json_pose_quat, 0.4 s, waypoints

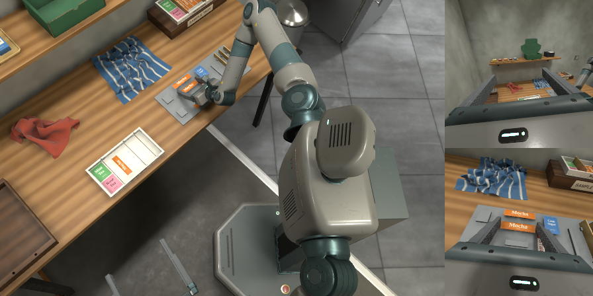R 408 -629 35, 54 -58 -60, -73 -68 0, 99. L 525 196 589, 51 -86 -7, -85 -52 11, 128. Base. Camera 409 314 1496, -9 -40 -91, -100 4 8
{"right": {"position": [0.408, -0.629, 0.035], "rotation": [0.177, 0.822, -0.357, 0.408], "gripper": 0.099}, "left": {"position": [0.525, 0.196, 0.589], "rotation": [0.369, 0.657, -0.323, 0.573], "gripper": 0.128}, "base": [0.000, 0.000, 0.000]}

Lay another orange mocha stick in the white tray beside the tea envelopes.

{"right": {"position": [0.422, -0.612, 0.073], "rotation": [0.168, 0.832, -0.343, 0.402], "gripper": 0.096}, "left": {"position": [0.526, 0.196, 0.589]}}
